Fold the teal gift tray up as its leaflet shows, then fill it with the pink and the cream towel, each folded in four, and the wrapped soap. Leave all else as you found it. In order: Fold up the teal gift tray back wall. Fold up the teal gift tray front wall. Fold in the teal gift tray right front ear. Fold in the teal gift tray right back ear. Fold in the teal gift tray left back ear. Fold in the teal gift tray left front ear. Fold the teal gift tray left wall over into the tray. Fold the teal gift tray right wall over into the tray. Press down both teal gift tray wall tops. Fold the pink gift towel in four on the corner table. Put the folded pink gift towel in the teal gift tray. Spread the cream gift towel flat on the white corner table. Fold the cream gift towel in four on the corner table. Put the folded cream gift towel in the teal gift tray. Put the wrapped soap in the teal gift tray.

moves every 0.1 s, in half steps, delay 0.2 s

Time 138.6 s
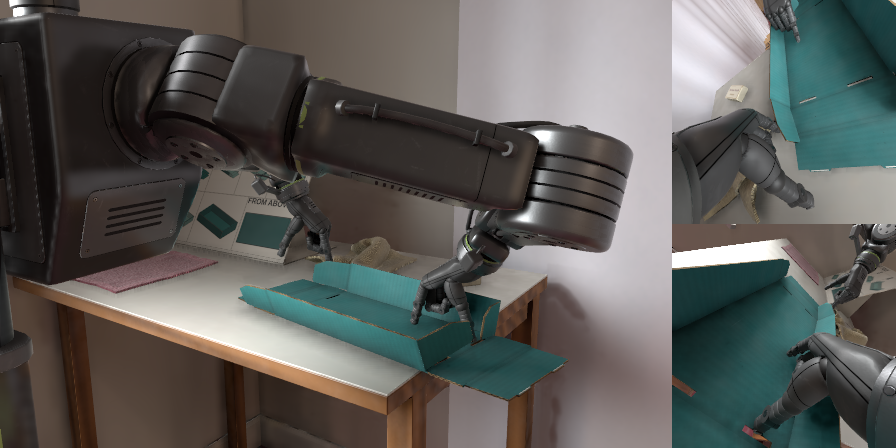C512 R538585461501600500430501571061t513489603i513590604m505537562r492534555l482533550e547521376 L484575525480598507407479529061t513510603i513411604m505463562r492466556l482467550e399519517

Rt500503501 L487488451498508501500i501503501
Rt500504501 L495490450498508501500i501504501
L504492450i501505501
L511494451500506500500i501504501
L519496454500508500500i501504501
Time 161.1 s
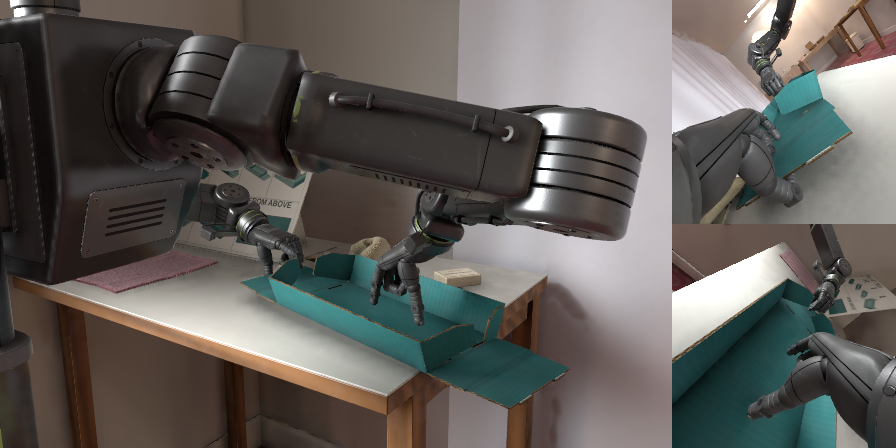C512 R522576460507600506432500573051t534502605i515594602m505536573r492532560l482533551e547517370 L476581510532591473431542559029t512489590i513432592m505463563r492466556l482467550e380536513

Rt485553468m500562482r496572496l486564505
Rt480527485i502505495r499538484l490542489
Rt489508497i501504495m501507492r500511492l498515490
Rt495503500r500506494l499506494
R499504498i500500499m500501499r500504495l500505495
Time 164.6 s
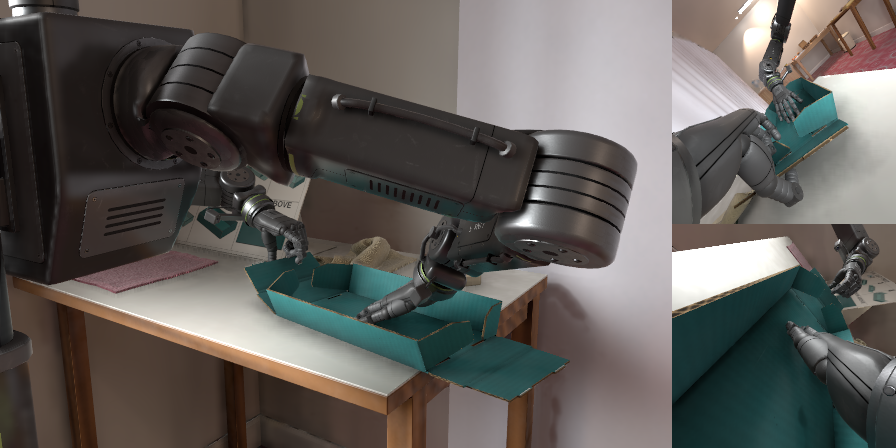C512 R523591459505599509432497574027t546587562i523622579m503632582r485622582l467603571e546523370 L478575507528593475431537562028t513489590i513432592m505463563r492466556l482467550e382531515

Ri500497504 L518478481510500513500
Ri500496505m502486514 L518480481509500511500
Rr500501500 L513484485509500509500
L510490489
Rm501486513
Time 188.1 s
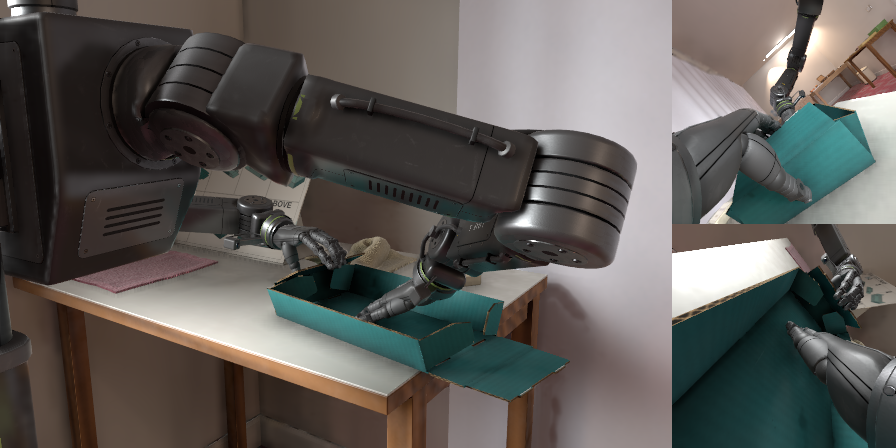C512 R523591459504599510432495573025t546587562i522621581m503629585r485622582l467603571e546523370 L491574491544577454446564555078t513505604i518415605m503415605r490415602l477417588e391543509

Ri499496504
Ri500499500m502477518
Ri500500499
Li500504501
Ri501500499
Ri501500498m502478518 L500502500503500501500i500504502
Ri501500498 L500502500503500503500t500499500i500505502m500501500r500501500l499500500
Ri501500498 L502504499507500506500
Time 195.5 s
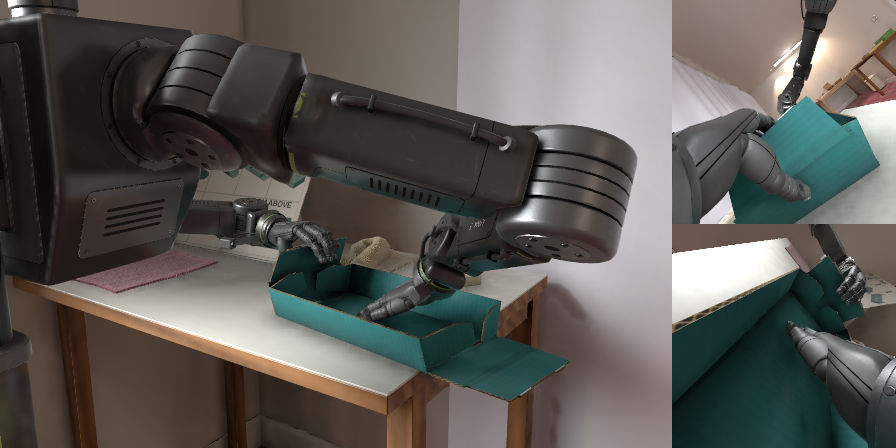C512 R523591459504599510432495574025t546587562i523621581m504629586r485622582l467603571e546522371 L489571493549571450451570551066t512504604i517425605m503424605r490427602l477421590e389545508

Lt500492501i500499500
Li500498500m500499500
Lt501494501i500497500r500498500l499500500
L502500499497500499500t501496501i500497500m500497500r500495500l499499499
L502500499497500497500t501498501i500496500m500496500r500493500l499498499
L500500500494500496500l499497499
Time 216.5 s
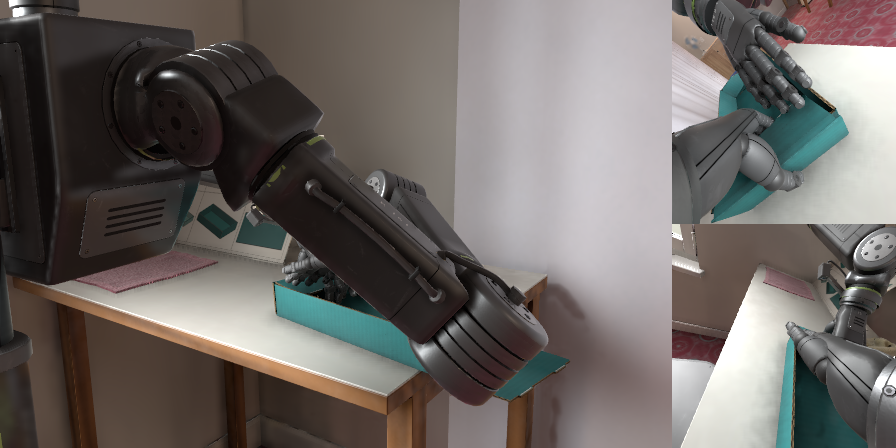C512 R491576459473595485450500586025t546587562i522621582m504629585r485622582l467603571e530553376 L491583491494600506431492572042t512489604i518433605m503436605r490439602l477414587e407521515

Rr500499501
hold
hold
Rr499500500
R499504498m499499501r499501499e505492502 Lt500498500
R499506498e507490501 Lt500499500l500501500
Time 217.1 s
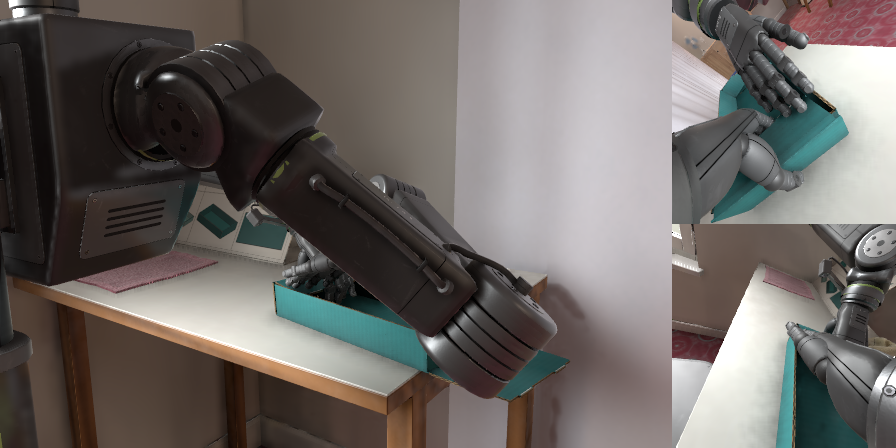C512 R491577459473595485450499586025t546587562i522621582m504629585r486622582l467603571e532551376 L491583491494600506431492572042t512489604i518433605m503436605r490439602l477414587e407521515

Rr499501498 L500504500t500501500m500499500l500499500
Rr500499500 Lt500501500i500498500m500498500r500498500
R498504501m498498502 L501504502i500499500m500499500r500499500
R498504501497500499500 L501504502499500498500i500498500m500499500r500499500
Rm498498502r499499500 L503502501t500502500i500496500m500497500r500498500l500499499
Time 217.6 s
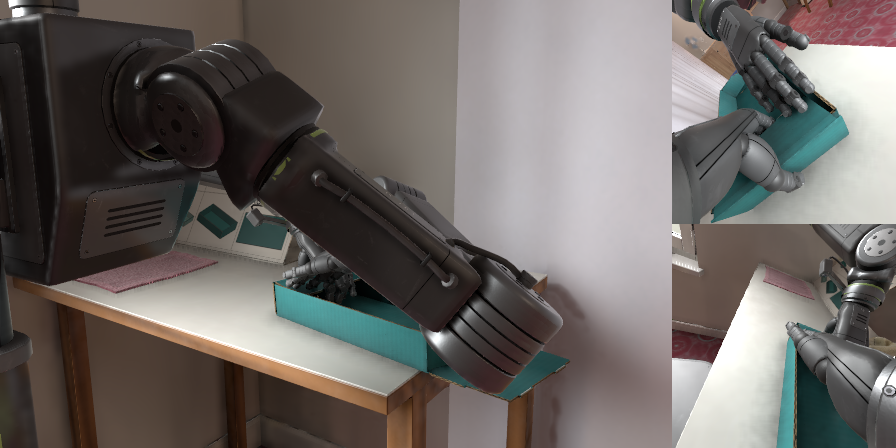C512 R491577459473595486450499586025t546587562i522621582m504630584r485622582l467603571e533550375 L491583491494600506431492572043t512490604i518433605m503435605r490438602l477413586e407521515

Rr499499500 Lt500509500i499489500m500488500r500489500
Rr499500498 Lt500504500i499494500m500492500r500492500
Rm497498503r499500498 Lt500506500i499490500m500488500r500490500l500501501
Rr499500497 L501502497498500501500t500501500r500495500
Rr499501496 Lt500507500i500486499m500487500r500491500l499500500
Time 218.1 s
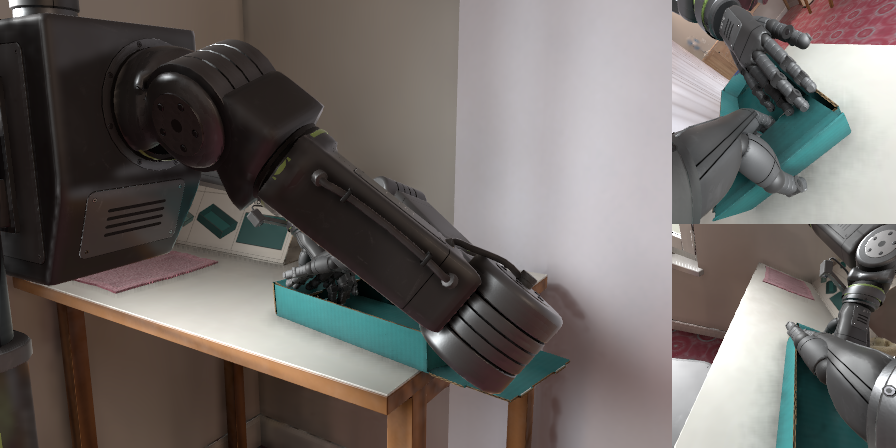C512 R491577459473595486450499586025t546587562i522621582m504629585r486622582l467603571e533550375 L491583492495600506431493572056t512496604i518427605m503427605r490429602l477412585e407522514

Rm497498502r498502495 L502500499t500505500i500489499m500488500
Rm497498502r499501499 L500500500499500498500i500497500
Rr500501500 L499498498i500504501m500493500
Rm497497503r501500502 L497494499496500495500i500506501m500497500l499497498
Rm497496504r501498503 L497490499493500494500t501494501i500505501m500502501l500501501
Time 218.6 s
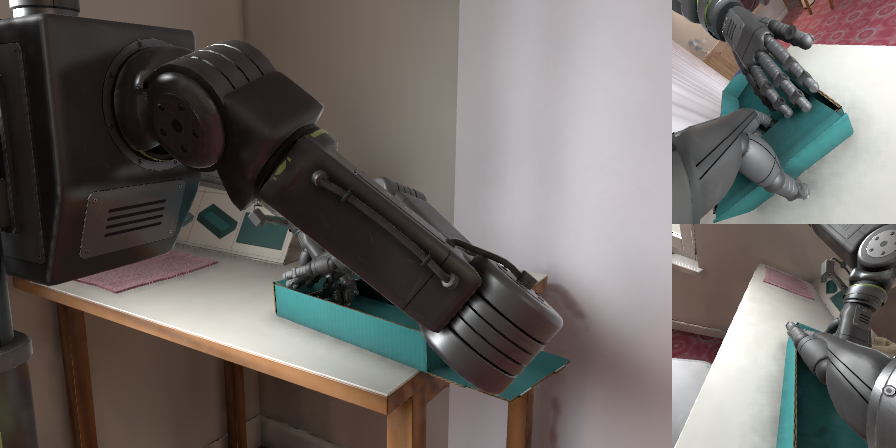C512 R491578459473595486450499586026t546587562i522621582m504630584r484624578l467603571e533550375 L492583492496600505431494572075t512502604i517414604m504414605r490419602l477414587e408522514

L498484501490500491500t501490501i500504501m500506501
Rm496496505 L499480503489500490500t500490501i500504501m500506501
L499478503488500488500t500491500i500504501m500505500r500504500
Rm496496505r500499502 L496476502485500487500t500506499i500499499m500501499r500501500l500501501
Rm496496504 L496474502485500485500t500510499m500502500l500503502
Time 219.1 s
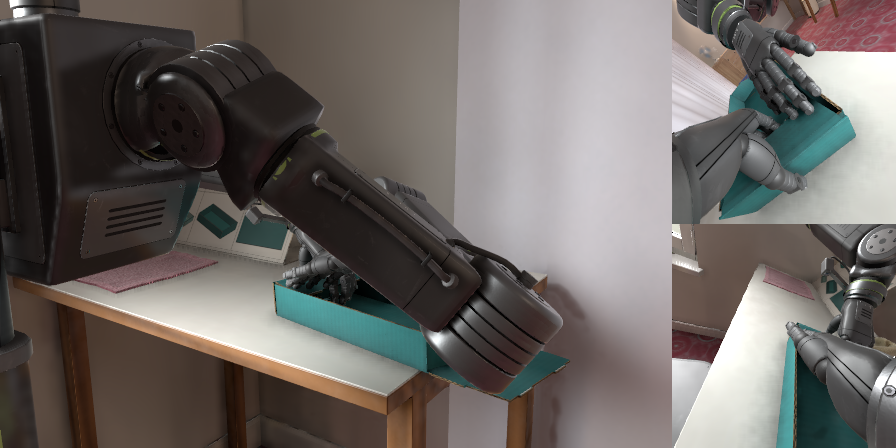C512 R491577459473595486450499586025t546587562i522621582m504630585r485622580l467603571e533550375 L492581492500600499431501572060t513493605i517422606m504418606r490419602l477416588e405523515

Rm496497503 L496470502485500485500l500504502
Rm496497503 L496472502485500485500t500504500
Rm496495504r501498502 L496474502487500486500t500499500i500502500m500502500r500502500e479506503
L496482502489498490500t500493501i500505501l500502501
L496488502492498492500t500499500i500503500
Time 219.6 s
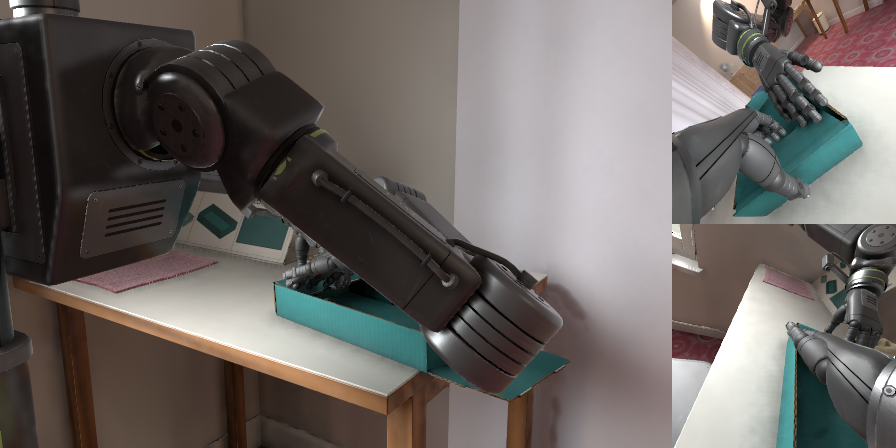C512 R491577459473595486450498586025t546587562i522621582m504630585r485622581l467603571e533550375 L492576492509599490431514571069t513502605i517420605m504420606r490420602l477419589e401526515

Rm497497504 Lt500497500i500502500m500501500r500502500l500502501
Rm496497503 L496498502t500488500i500507500m500504500r500504500l500503501
Rm496497504 Lt500498500i500502500
Rm496495506 L495500502t500496500i500504500m500502500r500506500l500504501
Rr500499501 L495498502t501486499i500507500m500504500l500505501
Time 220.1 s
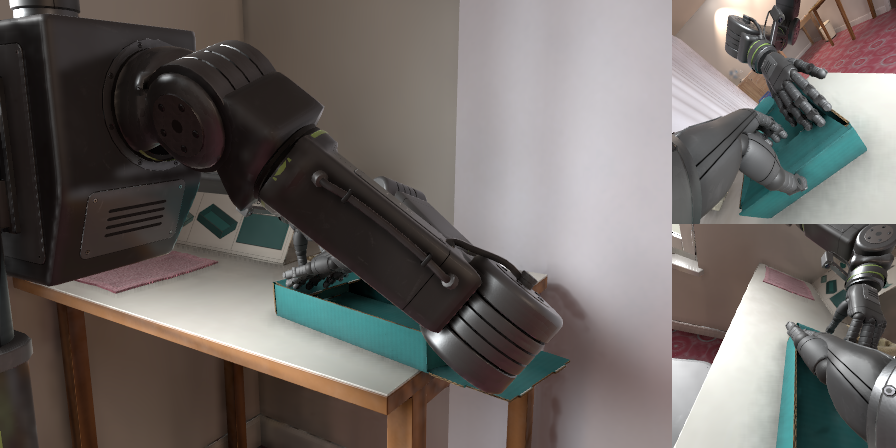C512 R491577459473595486450499586025t546587562i522621582m503629585r485622582l467603571e533550375 L492574492515598485432521570054t513493605i517428605m504424605r490424602l477423591e398526515

Rm497496504 L495498502t501480497i500511499m500506499l500503500
L495500502t502473494i500514498m500509499r499504500l500504500
Rr500501499 Lt500506500i500496500m500503500r499502500l499501500
Rm498499501 L497504499t500515501r500501500
L498506501t499514502i500495501m500502501r500503500l500503500
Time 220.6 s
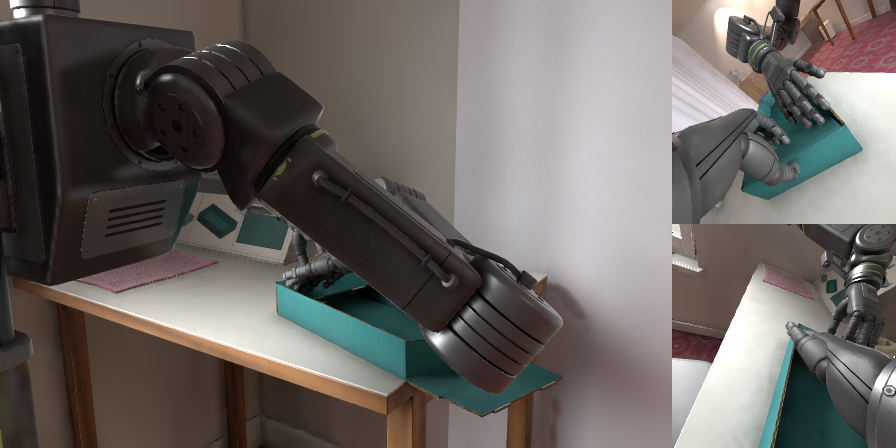C512 R491578459473595486450499586024t546587562i522621582m503627588r485621583l467603571e533550375 L491574493515598485432521570025t513474603i517441604m504432605r489431602l477430592e397526516

L498508501t499505500i500498500m499500500r500501500l500501500
Rm499499501 L498506501
Lr500499500
L498504501t500499500
Lm500501500
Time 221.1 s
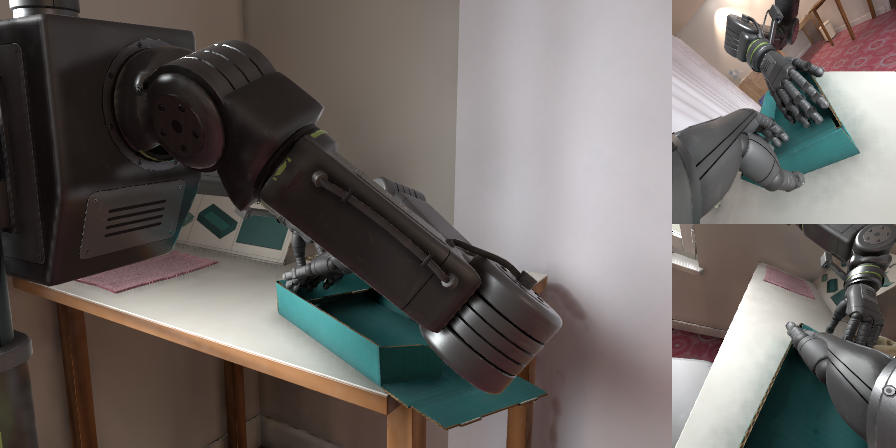C512 R491578459473595485450499586024t546587562i522621582m503628587r485621582l467603571e533550376 L491575493515598485432521570045t512490605i517432605m503432605r489432602l477430592e397527515

Rm499500500 Li500501500
Rm499500500 Lm500502501
Rm500501500
hold
L497504499
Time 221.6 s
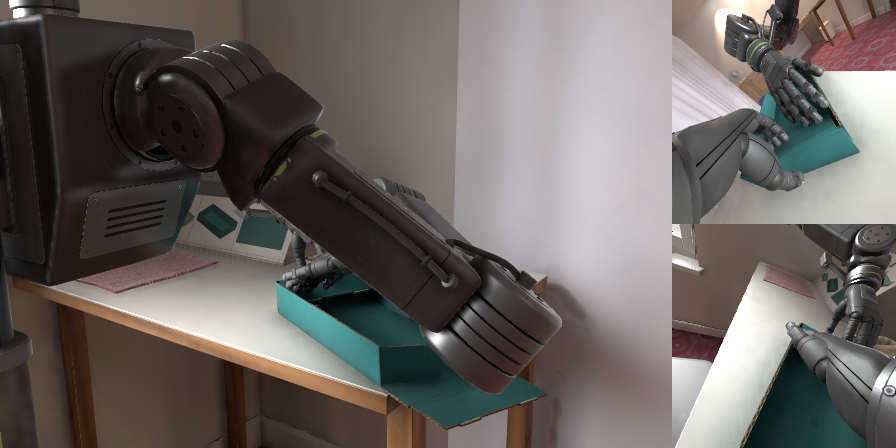C512 R491578459473595485450500586025t546587562i522621582m503628587r485621582l467603571e533550376 L491575493515598485432521570044t512489605i517433605m503432605r489432602l477430592e397527515

Rm500499501
Rm500498501 Lm500502500
Rm501499501
Rm501501498
L498502501501502502500m501503500
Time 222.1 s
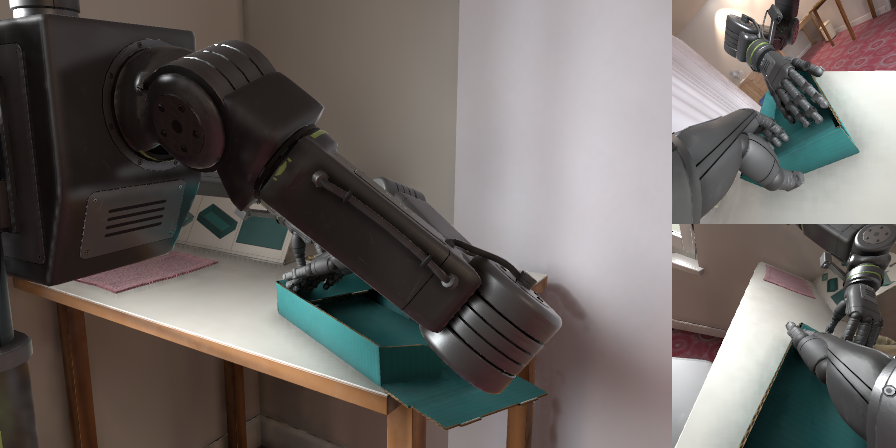C512 R491578459473595485450500586024t546587562i522621582m503628587r485621582l467603571e533550376 L491575493515598485432521570044t512489605i517433605m503432605r489432602l477430592e397527515

Rm500502498 L501502502501504502500
Rm500501499 L501500502503508501500
L503498501503512503500t500499500m500501500r500502500l500502500
L503498501503514503500m500502500r500501500l500501500
L504498500503518503500
L506498499503518503500m499502501
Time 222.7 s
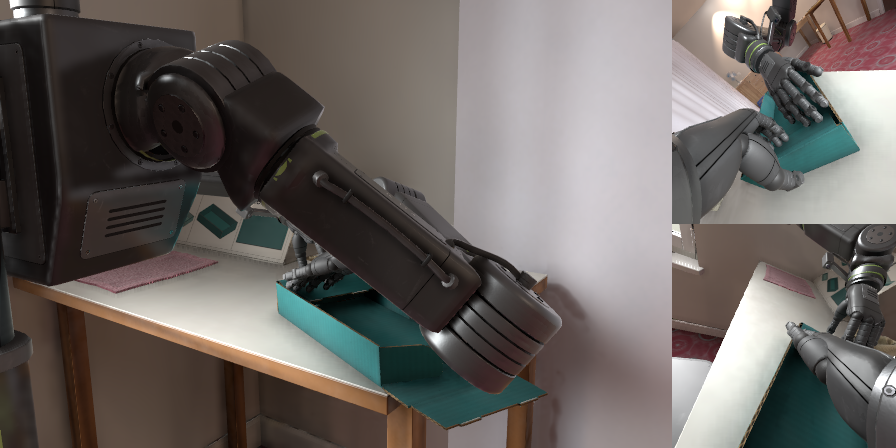C512 R491578459473595485450500586025t546587562i522621582m504629585r485621582l467603571e533550376 L491575493514598485434521572044t512489605i517433605m504432605r489432602l477431592e398527515

Rm500499501 L506498499504518505500t500499500m499501501r500501500l500501500
L506498499504518505500t500500499r500499500l500499500
L505500498504518505500t500501500
Rm499499502 L505500496505518502500t500501500r500499500
L505500496505518502500t500499500i500502500m500501500r500502500l500502500
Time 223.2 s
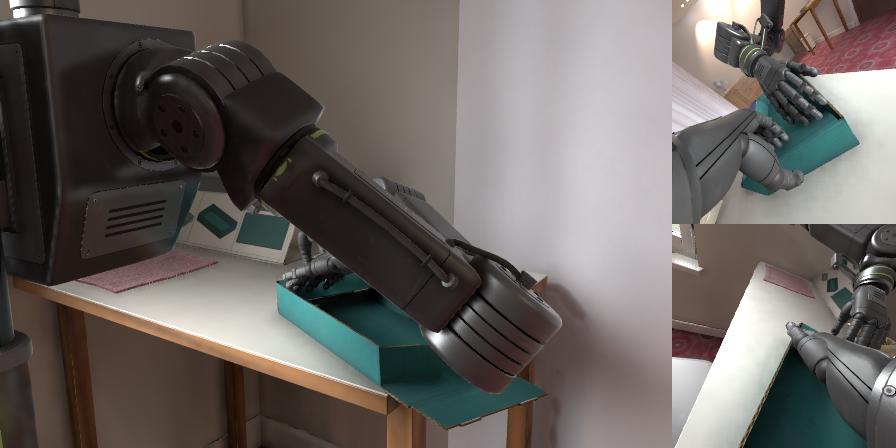C512 R491578459473595485450500586025t546587562i522621582m504629585r486622582l467603571e533550376 L493574493510598486443517580042t513488604i517433605m503433605r489433602l477431592e404526514

L504502494509514505500t500494500i500503500m501502500r500506500l500507500
Rm499500500 L506504493511508506500t501491499i500504499m501502499r500506500
L505508491514504507500i500502500
L504512489514500507500i500501500m500501500
L501512493512500508500t499504501r500498500l500497500
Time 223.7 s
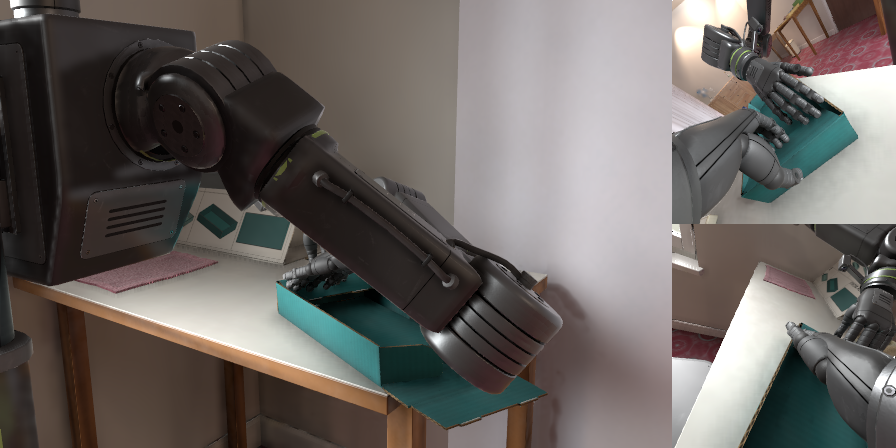C512 R491578459473595485450500586025t546587562i522621582m504629586r486622582l467603571e533550376 L494574493507599488451513586038t513485604i517435605m503435605r489436602l477435592e409525513

Rm500499500 L499510494t499505501e513488499
L500508496t499505501m500500502
Lt500502500
hold
Lt500499500
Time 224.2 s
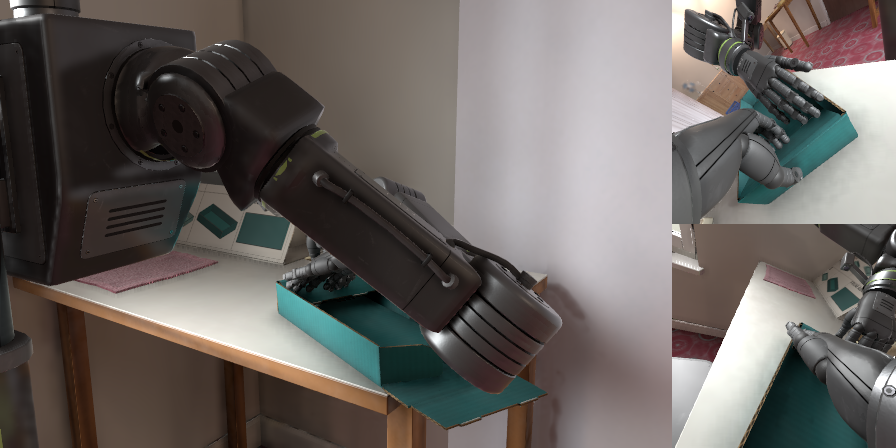C512 R491578459473595485450500586025t546587562i522621582m503628586r486622582l467603571e533550376 L495576491502600496452505587036t513485605i517437605m504436605r489437602l477434592e412523513

hold
hold
R499496498
R500494500501500497500e510488502 Lm499501500
R502490499503498497500e514480502
R504486500504498494500e519476503
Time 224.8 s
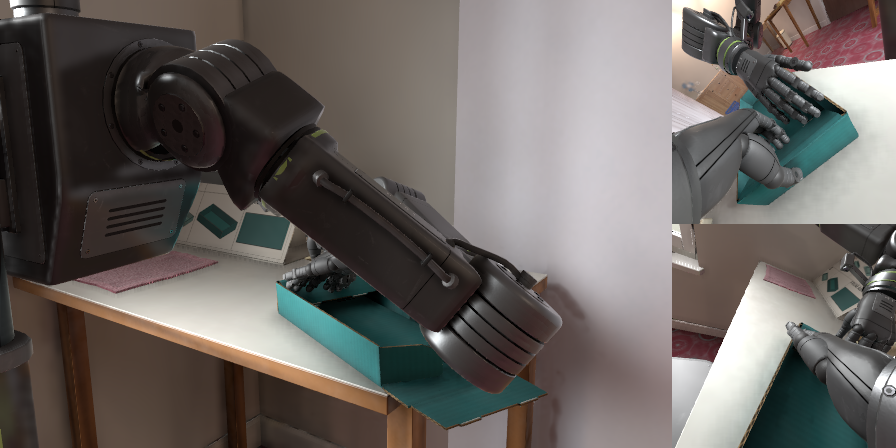C512 R491578459473595485450500586025t546587562i522621582m503628586r486622582l467603571e533550376 L495576491502600496452504587036t513485605i517437605m504436606r489436602l477434592e412523512

R508482499504496494500e516478502
R511476500505496491500 L498502501503500501500t500499500i500499500m500501500r500501500l500502500
R514472498508494488500 L498504501i500501500m500502500l500501500
R518470496509494485500 L496504502503500503500t500498500i500502500m500501500l500502500
R520470496511494484500 L496506502505498502500t500492499i500503500m500502500r500504500l500504500
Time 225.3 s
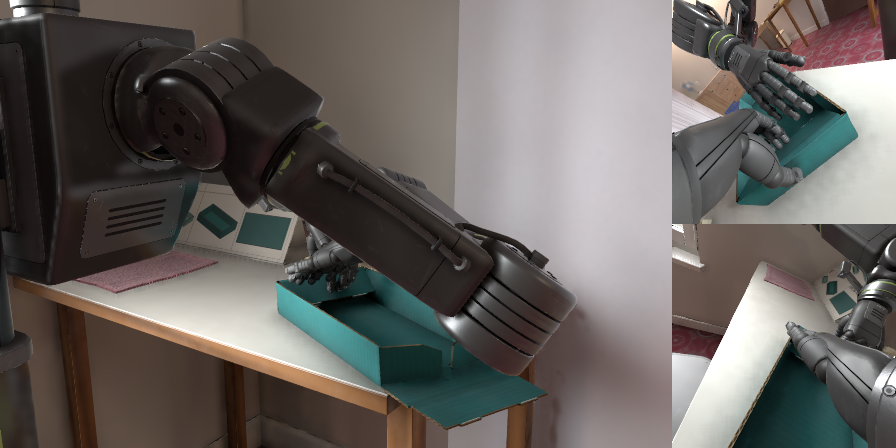C512 R493575459477596486448500586025t546587562i522621582m503628586r486622582l467603571e536546376 L495576491502600496452504588036t513485605i517437605m503436605r489437602l477435592e412523512

R520472491509494485500 L496506502506498504500l500504500
R523476488508494488500 L496508502508498503500
R523478483507494490500 L496508502506500504500i500502500
R525482482507496495500 L496508502506500504500t501494499i500504499m500504499r500502499l500502500
R527482482505496498500 L496508502506500504500
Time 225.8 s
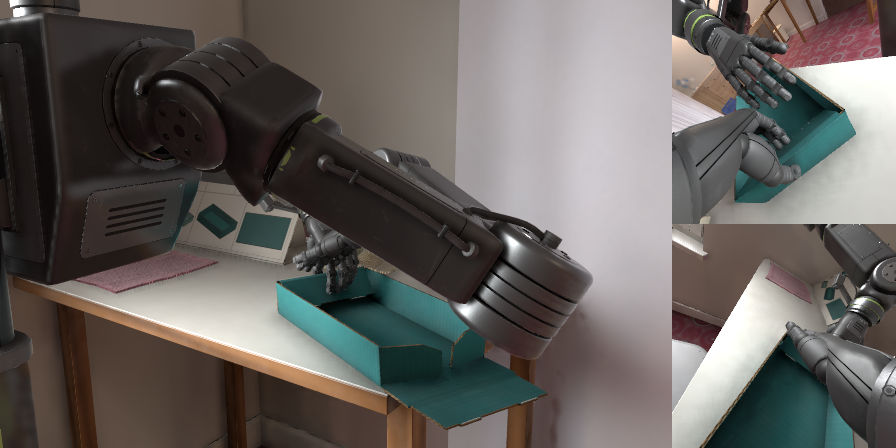C512 R498569458488599492444500583025t546587562i522621582m503628586r486622582l467603571e538542374 L494577492500600500451500587031t512481604i517438605m503436605r489440602l477439592e412522512

R528484479504498498500 L496508502l500502500
R528484479504498498500 L496508502505500502500i500503500m500503500
R530484478504498498500 L496508502505500502500
R531484477505498498500 L496508502
R533486475505498498500 L496508502503500503500
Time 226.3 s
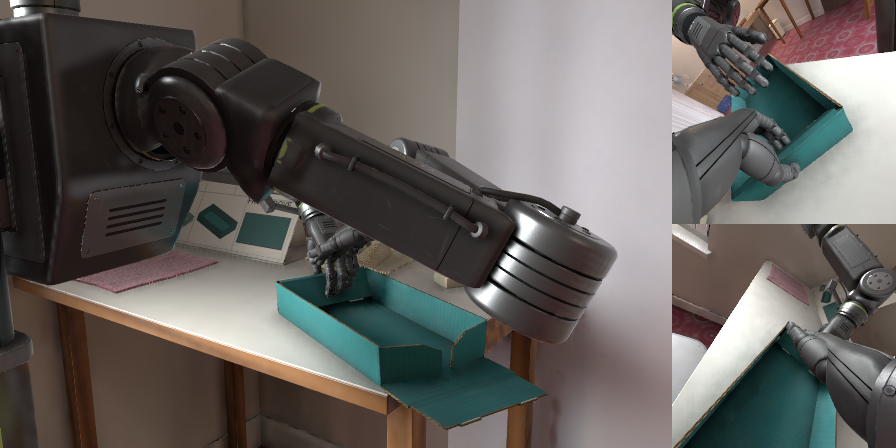C512 R503566454490599495443498582025t546587562i522621582m503628586r486622582l467603571e540536368 L494578492498600503452496587027t513479604i517440605m503438605r489442602l477441592e413521512

R534486472505498498500 L495508502503500503500
R535488469505496498500 L495508504503500503500
R536488469 L495508504505498502500t500498500i500502500
R538490468504496498500
R537490466504498498500 L495506502t499497500i500504500m500503500l500502500
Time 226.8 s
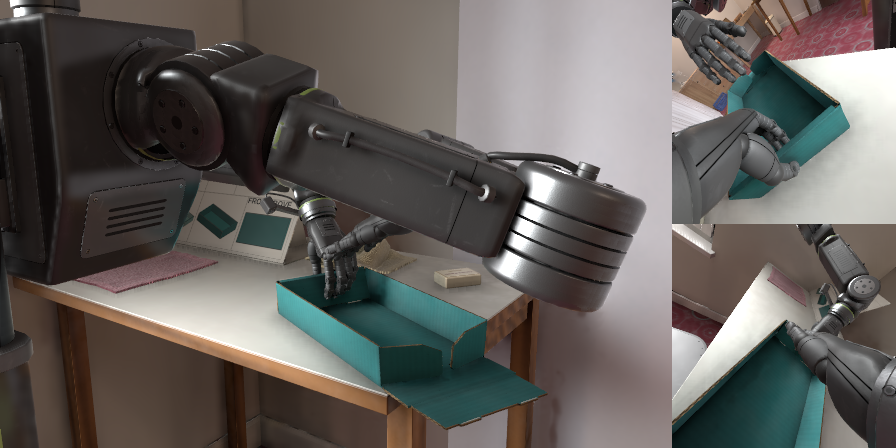C512 R511563449491600499441495581025t546587562i522621582m503628586r486622582l467603571e541527360 L494580493496600506452493587023t513476604i517441605m503440605r489442601l477442592e414521512

R538490463505498498500 L495504504500500500500l500503500
R539490461505498496500 L495504504t500496499
R541492460505496496500 L495504502t500494498i500505499m500503499l500502500
R541492460 Lt500493498
R543494459504498498500 L496504502t500492498i500506499m500503499
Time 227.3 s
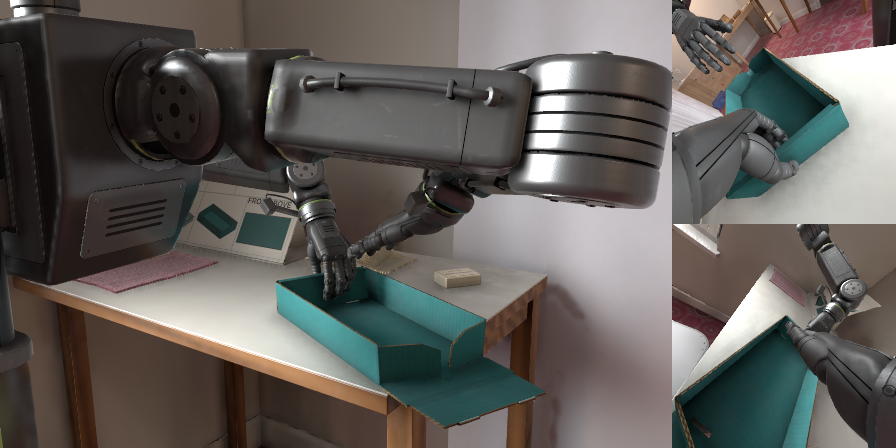C512 R519562442493600502439494579025t546587562i522621582m503628586r486622582l467603571e541508352 L494580493496600507452492587020t513475604i517443605m503442605r489442601l477444592e414521512

R544494456504498498500 Lt501491498m501504500
R542494457505498498500 Lt501490497i500507498
R537496460 Lt501489497i500508498m500504499
R528496466 Lt501488496m500505498r500501500
R523498472501500497500 Lt501487496i500508498
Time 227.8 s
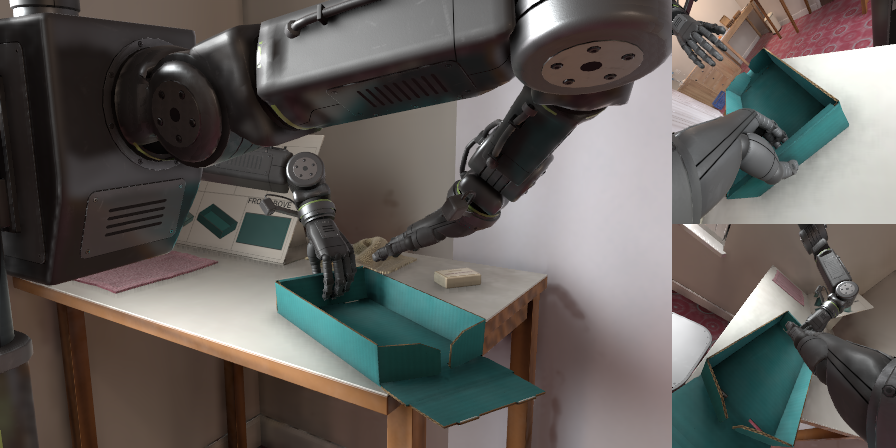C512 R528561434494600505438492578025t546587562i522621582m503628586r486622582l467603571e539487350 L493580494496600507452492587019t513474604i517443605m504443605r489442601l477445592e414521512

R515498480 Lt501486496i500509498
R509498485 Lt501485495m500506498r500501500
R505498491 Lt501484494i499510497
Lt502483494i499511497r500501500
Lt502482494m500507498r500502500
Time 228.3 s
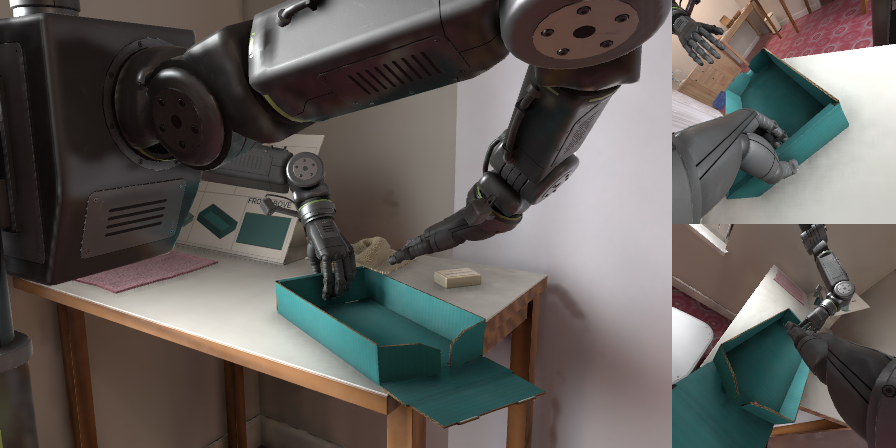C512 R532561429495600507438492578025t546587562i522621582m503628586r486622582l467603571e536483347 L493580494496600507452492587018t513474604i518444605m503443605r489443601l477445592e414521512

Lt502481493i500512497
Lt502480492
Lt502479492i500513496m501508498r500502500
Lt502478491i500514496r501503499
L496504502499500498500t503477490m500508497
L496502502495500498500t503475489i499514495m500508497
L496502502491500495500i499515495m500508497
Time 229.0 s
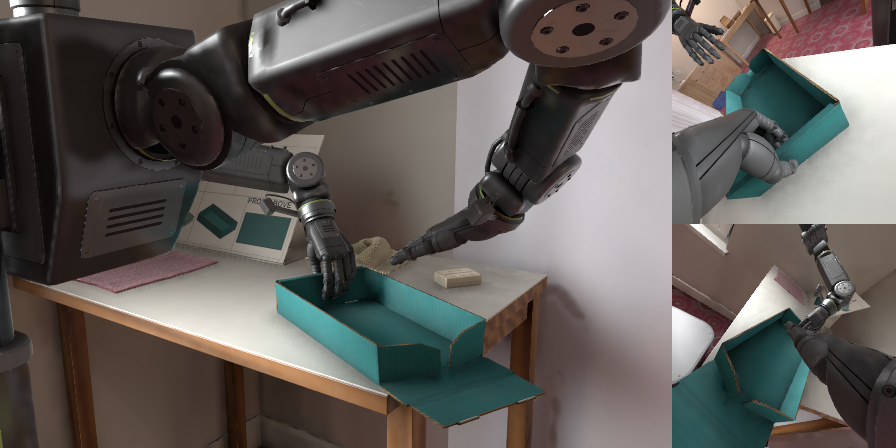C512 R532561429495600506438492578025t546587562i522621582m503628586r486622582l467603571e536483347 L493580494496600507452492587017t513474604i518444605m504443605r490445602l477445592e414521512

L496500502489498494500t503474489
L496500502488498492500t503473488i499516495m500509497
L496500502488498492500t503471486i499518493m500511496l500502500
L496500502487500490500t504470485i499519493r500503499l500503500
L496498502485500491500t504470485i500520493m501512496
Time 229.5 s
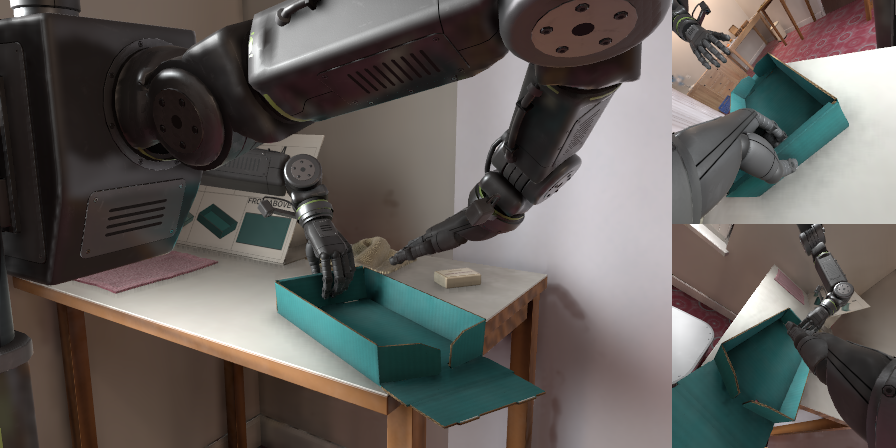C512 R532561429495600506438492578025t546587562i522621582m503628586r486622582l467603571e536483347 L493580494499600501451499587016t513472603i517444605m503444605r490445601l477445592e412523512

L496498502485500491500t504469484i500521492
L496498502488500492500
L496498502490500493500t504469484i500523491m501513495r500504499
hold
hold
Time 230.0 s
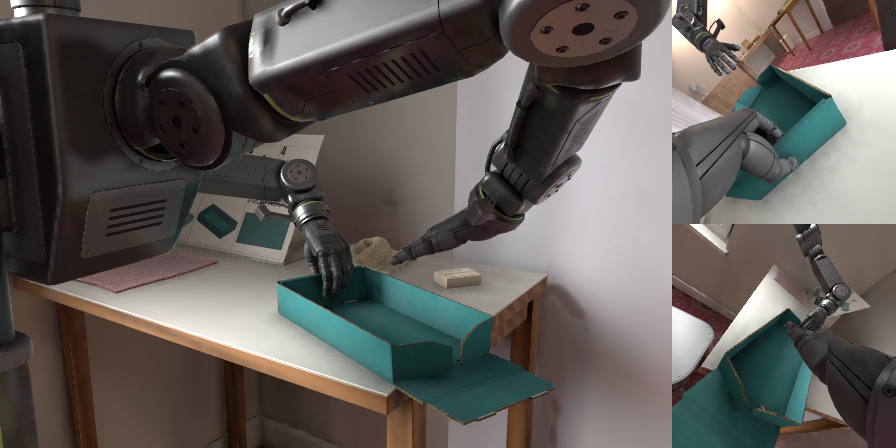C512 R532561429495600506438492578025t546587562i522621582m503628586r486622582l467603571e536482347 L493580494505600492452510587014t513470603i516444605m503444605r490445601l477448592e410527512

L497498499497500499500
Lt502472484i498523489m500513494r500503499l499503500
Lt502475486i498523489r500502500
Lm500512495r500502500l500503499
Lr500502500l501503499
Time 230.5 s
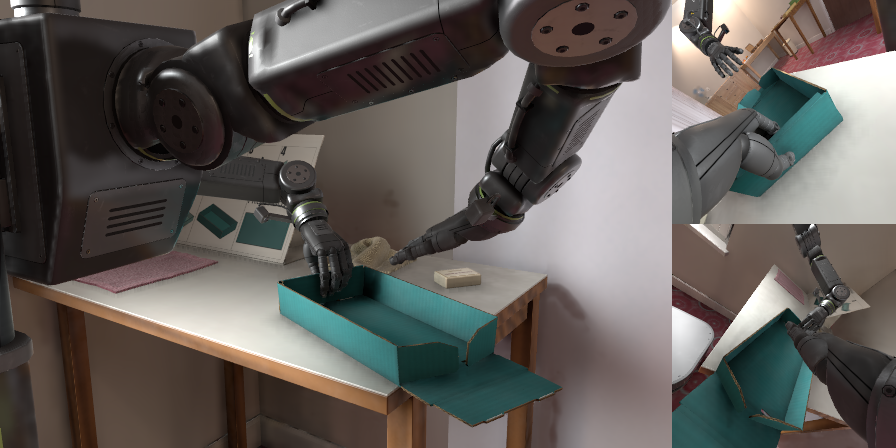C512 R532561429495600506438492578025t546587562i522621582m503628586r486622582l467603571e536482347 L493580494506599489452512587003t514464601i518448605m504449604r490448600l477448592e409528512

Lr500502500l502502499
hold
Lm501510495r500502499
Lt502474485r500503499l500499500
hold
